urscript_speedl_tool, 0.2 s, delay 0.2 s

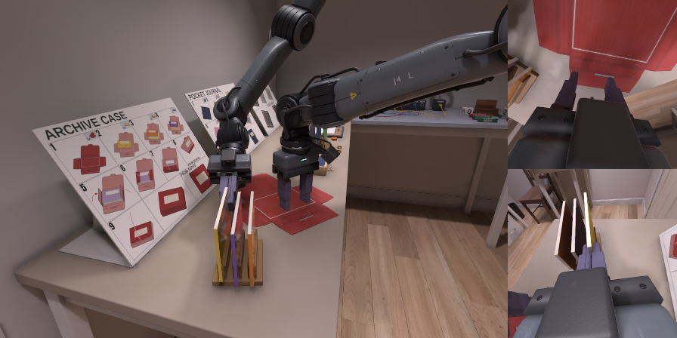R -64 270 503, -2 39 -92, -100 1 2, 5. L 85 310 579, 0 100 0, 85 0 52, 50. Base. Camera 365, -1 37 93, 100 4 0

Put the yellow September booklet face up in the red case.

speedl(in_tool([-0.029, -0.001, -0.174, 0.00, 0.00, 0.00]), a=5) # right
rq_move(241) # right
speedl(in_tool([0.000, 0.000, 0.000, 0.00, 0.00, 0.00]), a=5) # left
rq_move(120) # left
set_base([0.000, 0.000, 0.00])
